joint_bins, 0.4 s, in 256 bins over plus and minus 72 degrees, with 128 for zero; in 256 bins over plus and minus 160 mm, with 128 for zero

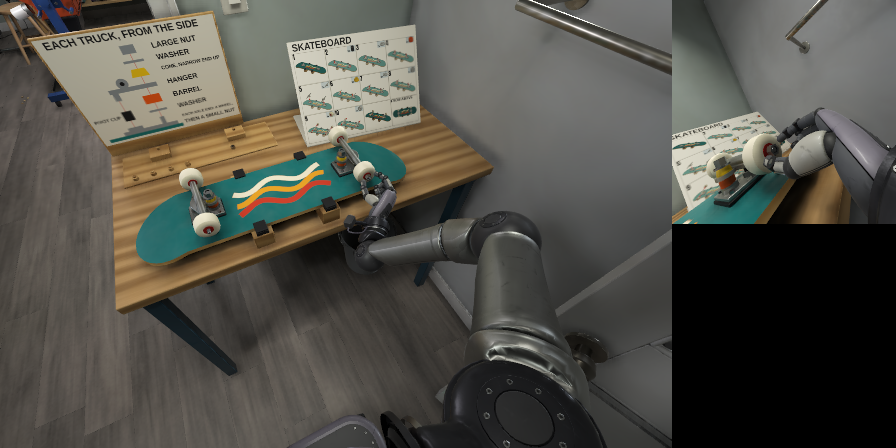R joints 71 52 60 85 -30 92 28, 588 -348 104, 100 -4 0, -4 -92 40, 14, tips 12 20 104, 13 58 106, 6 36 59, -8 34 53. Torso joints 790. Base. Head -25 52. Camera 119 -34 636, 56 -26 -79, -42 -91 0

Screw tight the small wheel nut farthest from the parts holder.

130 121 102 102 96 137 88 44 128 128 128 128 128 128 128 129 129 128 128 129 127 128 128 128 128 128
